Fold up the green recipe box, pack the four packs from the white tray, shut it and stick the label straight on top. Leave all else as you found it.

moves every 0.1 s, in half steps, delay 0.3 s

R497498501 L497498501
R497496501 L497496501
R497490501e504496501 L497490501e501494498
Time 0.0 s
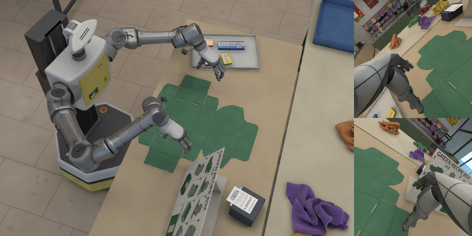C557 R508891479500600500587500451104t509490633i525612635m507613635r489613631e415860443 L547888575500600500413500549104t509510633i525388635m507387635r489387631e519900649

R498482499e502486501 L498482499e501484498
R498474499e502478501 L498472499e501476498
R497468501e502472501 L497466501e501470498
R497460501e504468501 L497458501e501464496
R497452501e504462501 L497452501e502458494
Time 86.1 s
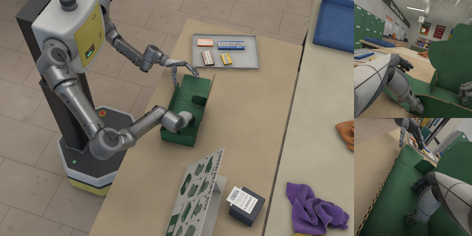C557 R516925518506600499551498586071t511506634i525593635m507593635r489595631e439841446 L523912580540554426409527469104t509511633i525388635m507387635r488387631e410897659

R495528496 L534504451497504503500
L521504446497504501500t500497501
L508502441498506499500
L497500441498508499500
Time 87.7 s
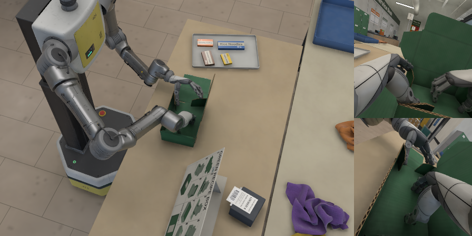C557 R516925518506600499551498586071t511506634i525593635m507593635r489595631e439841445 L523913551529551419405527483104t509509633i525388635m506386635r488387631e422901646

hold
hold
Lt500501500m500501500
L499500502
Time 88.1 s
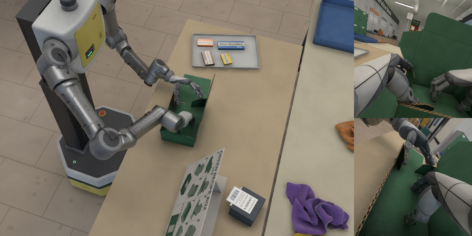C557 R516925518506600499551498586071t511506634i525593635m507593635r489595631e439841445 L523913551529551419405528484101t510505633i525388635m506387635r488387631e422901647

L499488513497496501500
L501468530494494504500
L510448545495494507500
L521434551500498506500m500499500e562476584
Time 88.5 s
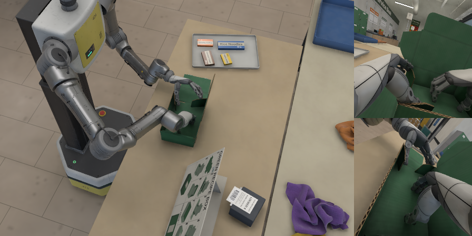C557 R516925518506600499551498586071t511506634i525593635m507593635r489595631e439841445 L523912552529550419405527483101t510505634i525388635m506388635r488387631e422901647

L530438561504502506500e577462599
L534454573509504505500t500503500e574450606
L535476587511506504500t499504500e559442607
L533498597511506504500t499504500e542436607
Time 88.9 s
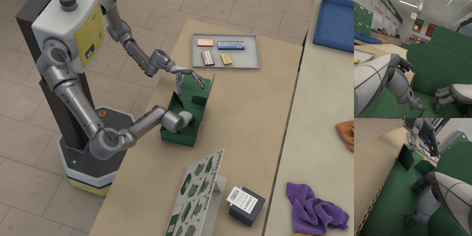C557 R516925518506600499551498586071t511506634i525593635m507593635r489595631e439841446 L526900562528551419405523481102t509505633i525388635m506387635r488387631e432896663

L534508601513506505500e530430600
L533514603513506505500e524424593
L531520598511506504500
L528532588511504504500
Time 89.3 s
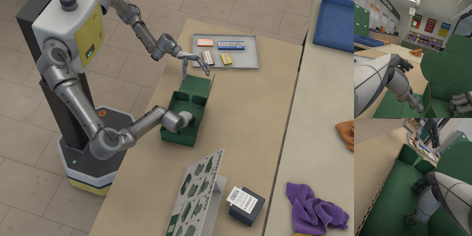C557 R516925518506600499551498586071t511506634i525593635m507593635r489595631e439841445 L533898582523558422403521487104t509510633i525388635m506387635r488387631e441883685

L523554569508502501500
L515578549
L507582526502500501500
L502570507
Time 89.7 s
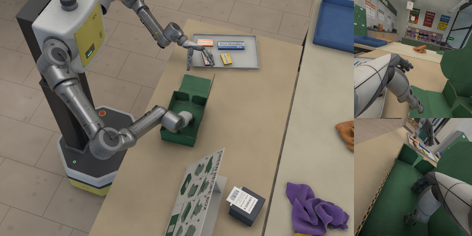C557 R516925518506600499551498586071t511505634i525592635m507593635r489595631e439841445 L539905601519564426402519492104t509510633i525388635m506387635r488387631e442872697

L497548486504500500500
L494528472507500498500
L491512462509500499500
L489504457511500498500
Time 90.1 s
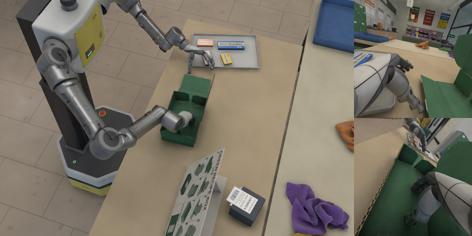C557 R516925518506600499551498586071t511505634i525592635m507593635r489595631e439841445 L539920604518565426402519492104t509510633i525388635m506387635r488387631e438879691

L488498453518498498500e528502489
L488498448523500501500e543496493
L490498449525500501500e550496487
L490498449527500502500e550498481
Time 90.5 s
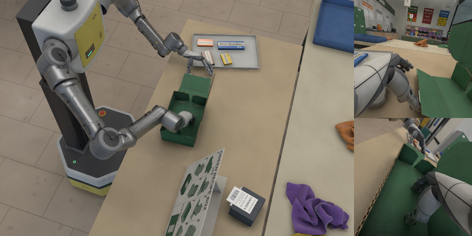C557 R516925518506600499551498586071t511505634i525592635m507593635r489595631e439841446 L537921596519571432402521494104t509510633i525388635m506387635r488387631e440881687

L490498449528500500500e549502474
L489498451525498501500e545508466
L491498462517498500500e532506474
Le516504487
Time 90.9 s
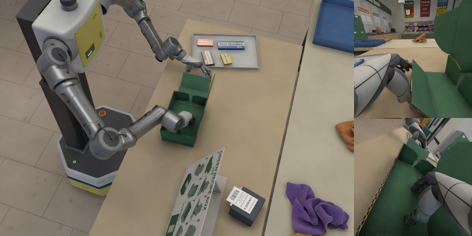C557 R516925518506600499551498586071t511505634i525592635m507593635r489595631e439841446 L535922586519582447402521498104t509510633i525388635m506387635r488387631e450881684

hold
hold
L495488490498502499500t500497501i500502501m500501500r500501500
L492474486496504500500t501494501i500506501m500505500r500504500
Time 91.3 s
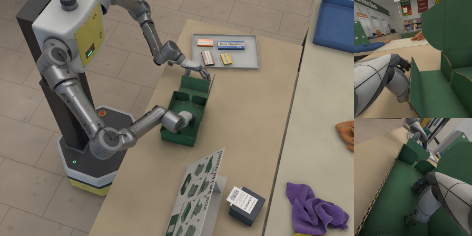C557 R516925518506600499551498586071t511505634i525592635m507593635r489595631e439841445 L534921583519586453402521499104t509510633i525388635m506387635r488387631e455881681

L488462480494506498500t501491500i500509500m500508500r500508500
L485458473495506496500t502489500i500511500m500510500r500510500
L485458462496508494500t502489500i500510499m500511500r500511500
L487462456497512492500t502488500i500510500m500511500r500510500
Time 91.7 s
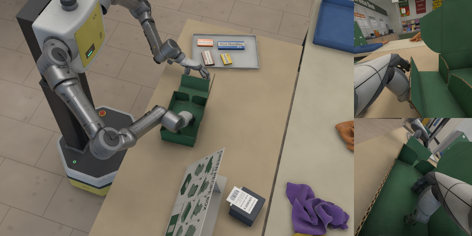C557 R516925518506600499551498586071t511505634i525592635m507593635r489595631e439841445 L533917581517586451402521503096t509506634i524395636m506392635r488391631e456879683

L487472452499514491500t501494500i500505500m500511500r500510500
L485480451502516490500t501494500i501506500m500505500r500505500e519502484
L483486450503520486500t501495500i501505500m500505500r500505500e523498485
L485490451504526484500t501484500i500510500r500503500
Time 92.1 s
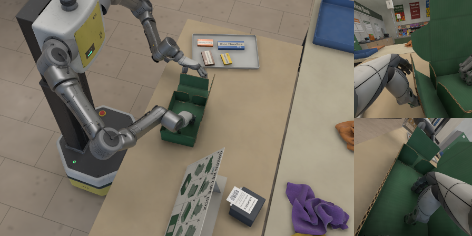C557 R516925518506600499551498586071t511505634i525593635m507593635r489595631e439841445 L530909573517584449404526511072t511493633i524405635m506406635r489404631e459879681

L485488456507528481500t502469496i499518499m500509499
L487484463508532480500t502467494i499520498m500510499
L487486472509536476500t498511500i501496500m500499500
L492488477510540474500i502486501
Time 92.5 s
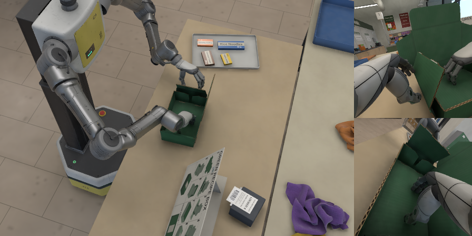C557 R516925518506600499551498586071t511505634i525593635m507593635r489595631e439841445 L527906564519584449411536528048t514477633i524414635m506412635r489409631e464878678

L496492481509546476500t496524503i502483501
L500496483513548477500i502489500
L502498484515550478500
L504500484514548480500t500501500i501498500
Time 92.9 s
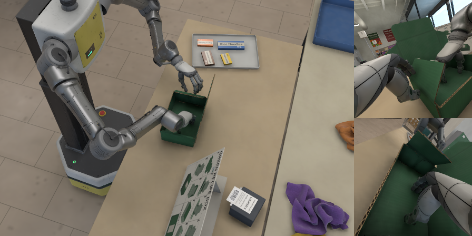C557 R516925518506600499551498586071t511505634i525593635m507593635r489595631e439841445 L525904559520584450431548554059t513485634i525410635m506411635r489409631e471872681

L504500489509530488500i500501500
L502500494503512497500i500503500
Li500503500
Li500504500
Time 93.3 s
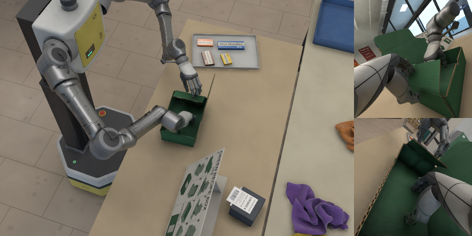C557 R516925518506600499551498586071t511505634i525592635m507593635r489595631e439841445 L525903556517586452457550575064t512488634i526405635m506411635r489409631e483860682

Li500505500
L502504494507514492500
L502506488516534481500i500505500
L505508483525544475500i500504501
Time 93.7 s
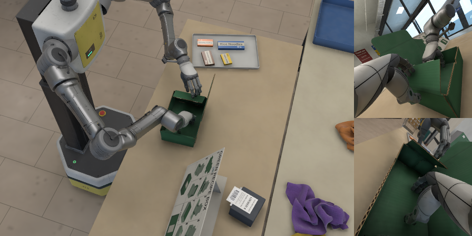C557 R516925518506600499551498586071t511505634i525592635m507593635r489595631e439841445 L525903556516586452458550576063t512488634i525407635m506411635r489409631e484860682

L505512483530544473500i500503501
L504518484536538467500
L505524487538532463500
L506528490536526458500e567420432
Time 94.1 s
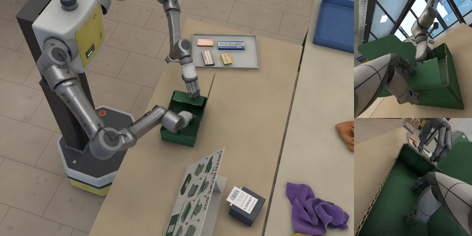C557 R516925518506600499551498586071t511505634i525592635m507593635r489595631e439841445 L526905554519590460489542590061t512488634i525411636m506411635r489409631e498846677

L507532494533522455500e551442436
L508534495526514454500e533474442
L508536495520508459500e518502453
L507528498513504471500e510508469
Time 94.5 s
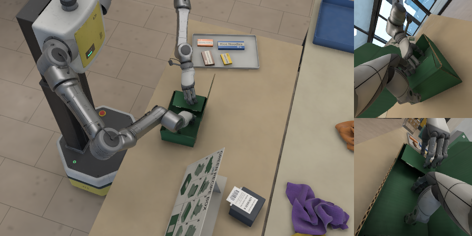C557 R516925518506600499551498586071t511505634i525593635m507593635r489595631e439841445 L528911552541588477516518597061t512488634i525411636m506411635r489409631e511831665

L503512499507502488500i500500499
L501504498
hold
L501502498500500500500t500499500r500501500
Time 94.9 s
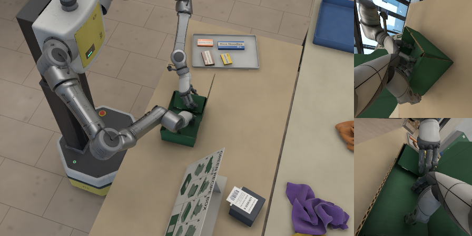C557 R516925518506600499551498586071t511506634i525593635m507593635r489595631e439841445 L530915552558580483523504597061t512488634i525411636m506411635r489409631e514831659

L502504501498500495500t501495500m500504500r500504500
L507510505495500490500r500505500
L510512506495500485500t501495500m500505500r500505500
L510512506495498485500t501496500m500504500r500505500
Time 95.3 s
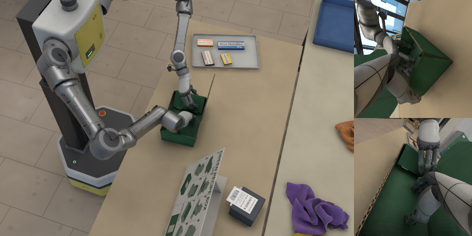C557 R516925518506600499551498586071t511506634i525593635m507593635r489595631e439841445 L530916552559579483523504597059t513487634i525411635m506412635r489411631e513832659

L510512506493498484500m500504500r500505500
L510512506494498483500t500497500i500501500m500504500r500505500
L512514507494500483500t500497500m500501500r500505500
L512514507494500483500m500499500r500505500
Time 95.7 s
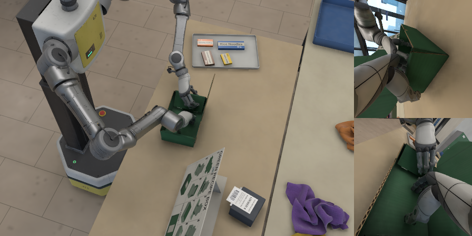C557 R516925518506600499551498586071t511506634i525593635m507593635r489595631e439841445 L532917553567572480523506597052t513481634i525410635m506417635r489417631e509839662

L509510505496498488500t500497500r500505500
Lt500497500r500505500
Lr500505500
L504498501t500497500r500500499
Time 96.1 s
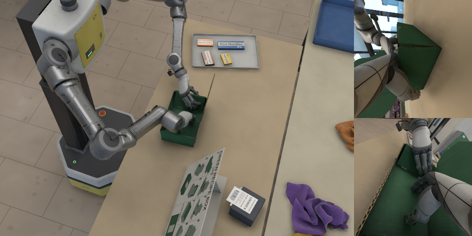C557 R516925518506600499551498586071t511506634i525593635m507593635r489595631e439841445 L534919555574563478523507597049t514478634i525410635m506416635r489423631e504846665

L504496501r500499500
L502494501t500497500
L500494500m501500500
L500494500t500498500
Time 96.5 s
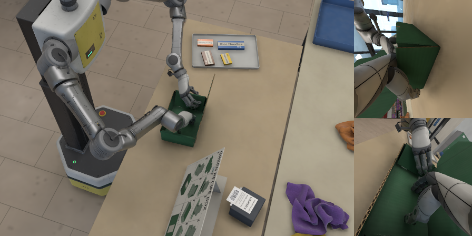C557 R516925518506600499551498586071t511506634i525593635m507593635r489595631e439841445 L534919555575563478523507597046t514475634i525409635m506416635r489424631e504846665

L501496498t500498500i500501500
Lt500498500
L500500500t500498500
Lt500498500
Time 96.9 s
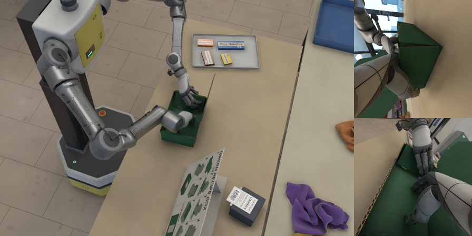C557 R516925518506600499551498586071t511506634i525593635m507593635r489595631e439841445 L534918555575563478523507597045t515473634i525408635m507415635r489423632e505845666

hold
Lt500498500
hold
Lt501491501m499503500r500510500
Li500512501m500510501r499516495
Lt501493500r498516495
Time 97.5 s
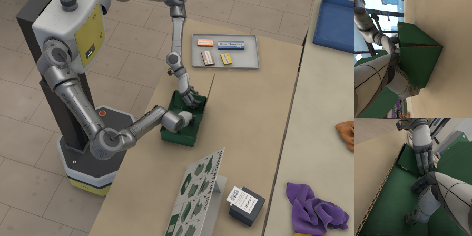C557 R516925518506600499551498586071t511506634i525593635m507593635r489595631e439841445 L534917555575563478523507597042t515469634i525408635m507415635r489423632e505845666

L502500501m500507501r498516494
Lt501494499m500503500r499515493
Lt502490497i501504500r501515493
Lt503487496i501505500
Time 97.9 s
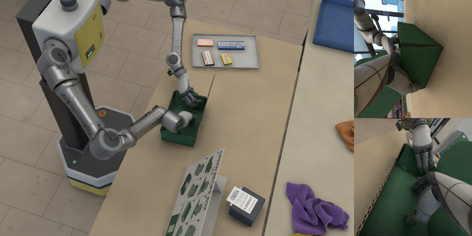C557 R516925518506600499551498586071t511506634i525593635m507593635r489595631e439841445 L534917554575563478523507597027t516463635i525418636m507423637r486433630e505845665

Li500506500m500503500
Lt503485495
Lt503484494i500504500r503514494
hold
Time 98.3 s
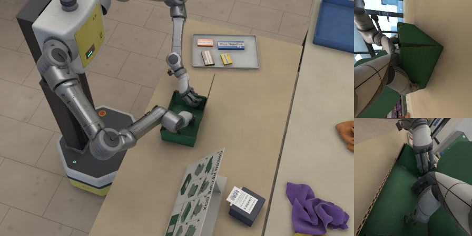C557 R516925518506600499551498586071t511506634i525593635m507593635r489595631e439841445 L534917555575563478523506597022t516462635i526422636m507425637r484435629e505845665

hold
Lt500502500i499504499m500504498r503511496
L500496500i499503499m500507498r504495503
L500494500m500507499
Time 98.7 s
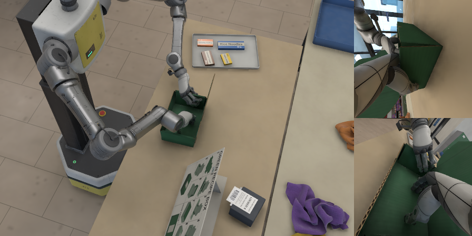C557 R516925518506600499551498586071t511506634i525593635m507593635r489595631e439841445 L534918555575563478523506597019t517461634i526425636m507427637r484435629e505845665

L501492503m499500500r503496502
L502492501t501484495i499510498m499504498r501501500
L502494501t503470487i498519494m499509495r500505499
L500494500t505462480i497525491m500513494r500506498
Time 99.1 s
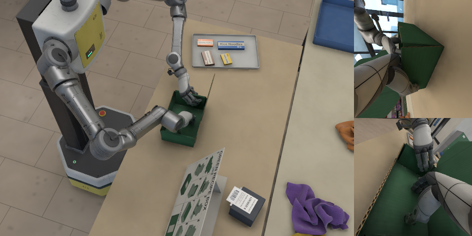C557 R516925518506600499551498586071t511506634i525593635m507593635r489595631e439841445 L534917555575563478523507597019t516463634i525426636m507430636r488431632e505844666

Lt504465481i497522492r500506498
Lt504466482
Lt503468483i498513495m499509497r500506498
Lt503468482m499508497
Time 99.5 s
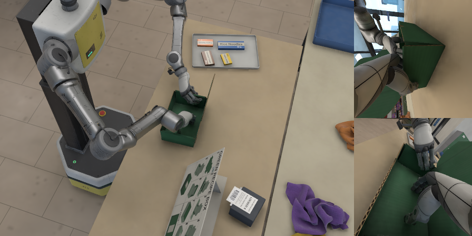C557 R516925518506600499551498586071t511505634i525592635m507593635r489595631e439841445 L535916555575563479522506597004t518456632i524437633m507434633r489434631e505844666

Lt503467482
Lt503467482r500507498
L498496495t502470484i499511495m500507497r500506498
L496502494t501476488i499508497m500505498
L496510494t500479491i500506498m500504499r500505498
L498516495t499482492i500504499m500503499
L497522497t499484493i500502499m500502499r500504499e496514494
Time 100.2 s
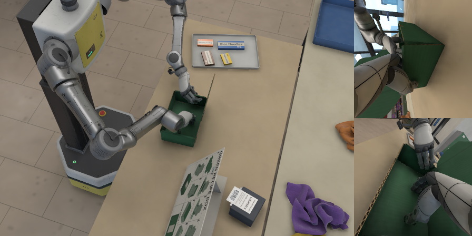C557 R516925518506600499551498586071t511505634i525592635m507593635r489595631e439841445 L535916556575563478523506597004t518456632i524437633m506435634r488434631e505844666

L497528497t499485494i500501500m500502500
R495530496 L498530495t498486495m500502500
L498524495t498487495i500501500m500501500
L498524495t501486495i499503499m500502499r501502500
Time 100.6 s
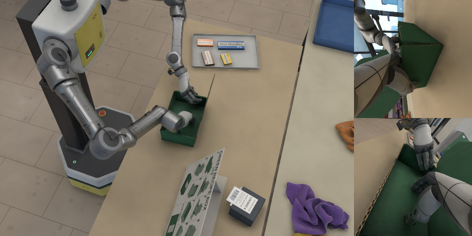C557 R516925518506600498551498586071t511505634i525592635m507593635r489595631e439841445 L534918555575562478523507597005t518457632i524436633m506434634r488434631e504846666

L500526496t501486495
L500528496t501486495
Lt501486495r500502499
Lt501486495
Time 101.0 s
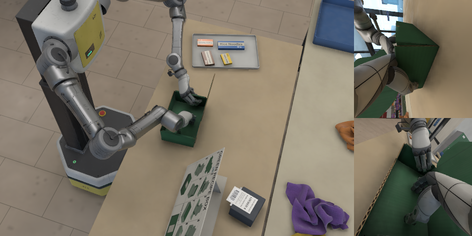C557 R516925518506600498551498586071t511505634i525592635m507593635r489595631e439841446 L534920555574564478522507597006t517458633i524437633m506435634r489434631e504847665

Lt501486495
Lt501486495
Lt501486495
Lt501486495
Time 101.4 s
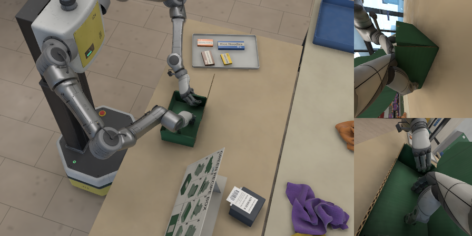C557 R516925518506600498551498586071t511505634i525592635m507593635r489595631e440841446 L534921555572566479522507597006t517459633i524437633m506435634r489434631e505846665

Lt501490497i500501500m500501500r500501500
L501518496t500497499m500501500
L500512496t500501500i500499500m500499500r500499500
L501506496
L501500498499500491500i500498500m500498500r500498500
L499482497503500497500t500500499m500498500r500498500
L496458499509498505500t500502499i500497500m500496500r500497500
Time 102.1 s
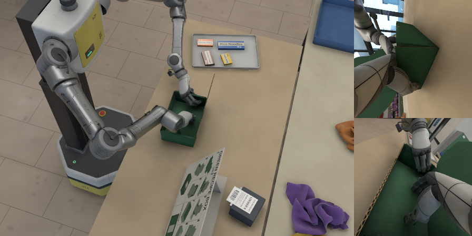C557 R516925518506600499551498586071t511505634i525592635m507593635r489595631e439841446 L534920555572566478523507597009t517461634i524437633m506435634r489434631e505846665

L490428498515496521500t498509500i500492501m500493501r500493500e554390478
L485410505518492537500t498515501i501487502m500489501r500490500e560350474
R494526493 L490404526513478550500t497515501i501484502m500488501r500489500
R493520495 L494412549504464555500t498513501i501485501m500488501r500489500
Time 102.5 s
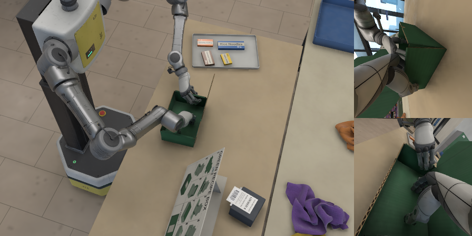C557 R516925518506600499551498586071t511505634i525592635m507593635r489595631e439841445 L532912555568572483521503598016t516464633i524433634m506430634r489430631e510835663

R493502495 L502430578497448552500t498511500i500487500m500488500r500489500
R493480497 L511450599491436544500t498511500i500488500m500488500r500489500
R491440501 L515460611489428539500t498511500i500489500m500489500r500489500e453454587
R489404502t500499500m500501500e497474486 L515464615488426536500t499508500m500494500e449456581
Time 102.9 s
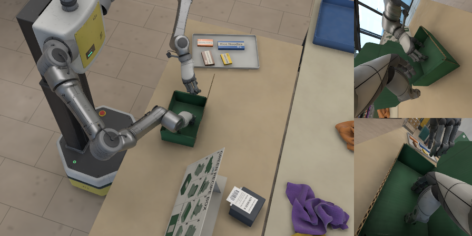C557 R516924517505600499551498586070t512508634i525594635m507593635r489595631e439840445 L530896565540592498497504600051t513481634i525414636m506415636r489416631e514809668

R485390501t500499500e496438473 L522474608489426528500i500498500
R480396492502502501500e495428470 L534490595490424520500i500501500
R472416468502508501500e472432461 L549506584492422510500i500502500
R460444444501512503500e447450456 L556516576495420502500
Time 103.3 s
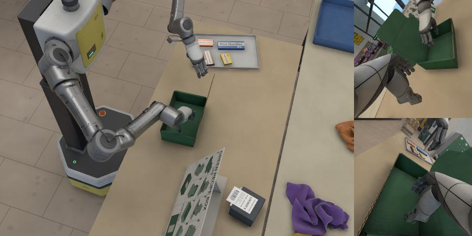C557 R514908517506600499551497586069t512508634i525594635m507593635r489595631e436833440 L533889588514599503446505584072t512492634i525403636m506405635r489405631e503800686

R447462421503516503500 L558520572496418499500
R439472410503520503500 L559520570496418499500
R436476404501522503500 L559520570496418499500e511524487
R436478404500522504500 L560520573496418499500e516522481
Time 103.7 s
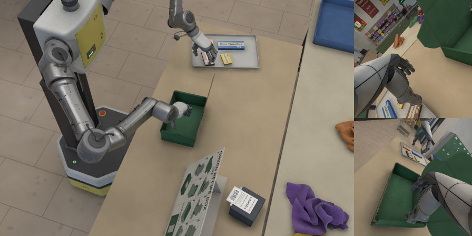C557 R507895507506600500557497582069t512508634i525594635m507594635r489595631e426821431 L544891605507600503409505541072t511493634i525405636m506405635r489405631e498803692

R440478406500520504500 L560520573497418497500e520522476
R441478408500520504500 L560520573497418497500e521522474
R439480410500520504500 L560522573496420499500e522524472
R438476407501522503500 L562520573496420499500e523526468
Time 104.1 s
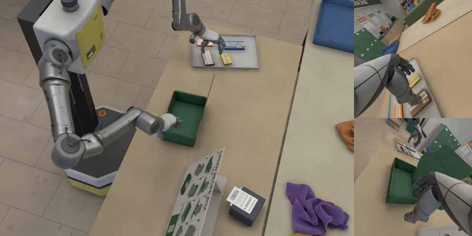C557 R494889487504600500569497572069t512508634i525594635m507594635r489595631e405812423 L557895620505600503402505483072t511493634i525405636m506405635r489405631e500806689

R438476407501522503500 L560520573496418499500e525524465
R439478410502520505500 L560520573496418499500e527530459
R439478410502520505500 L560518573497418497500e529530453
R445478414500520504500 L560520573496418499500
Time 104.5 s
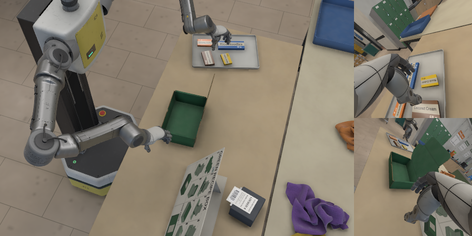C557 R482885467502600501580498560069t512508634i525594635m507594635r489595631e386800420 L569900636503600501427503431072t511493634i525405636m506405635r489405631e504811684

R463486445 L560518573496420499500
R486494482 L555518569496424499500
L535512544498452499500
R501500503500500500500 L513506516501482498500
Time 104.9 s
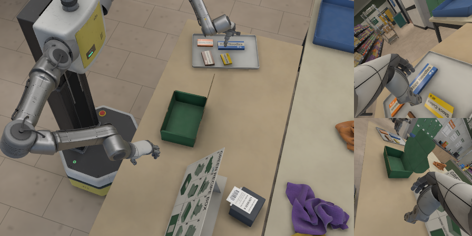C557 R471881451500600502587499550069t512508634i525594635m507594635r489595631e373790422 L582904651503600499478500402072t511493634i525405636m506405635r489405631e509817675

hold
L496498500503500499500
hold
hold
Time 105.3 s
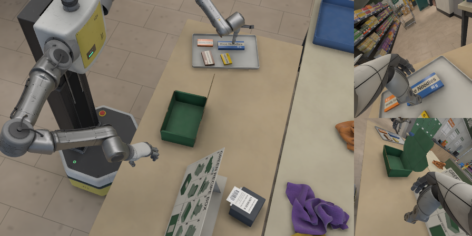C557 R471881451500600502587499550069t512508634i525594635m507594635r489595631e373789422 L586906656504600499499499400072t511493634i525405636m506405635r489405631e511820670

L503536503501500503500
L502568507502500507500
L500578506e506548457
L499564504501502503500
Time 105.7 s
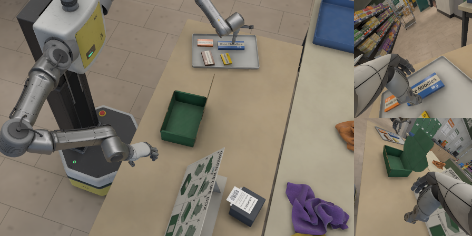C557 R471881451500600502587499550069t512508634i525594635m507594635r489595631e373790422 L587908657503600500500500400072t511493634i525405636m506405635r489405631e511822669

L497548503
L497534501
L497516501
hold
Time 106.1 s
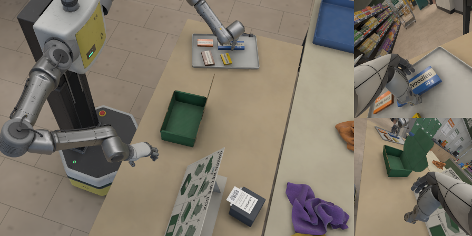C557 R471881451500600502587499550069t512508634i525594635m507594635r489595631e373790422 L587922657499600500499500400072t511493634i525405636m506405635r489405631e512831662

hold
hold
Lt500498500i500503500m500504500r500504500
Lt501494500i500506500m500507500r500507500
Lt501491500i500509500m500510500r500510500
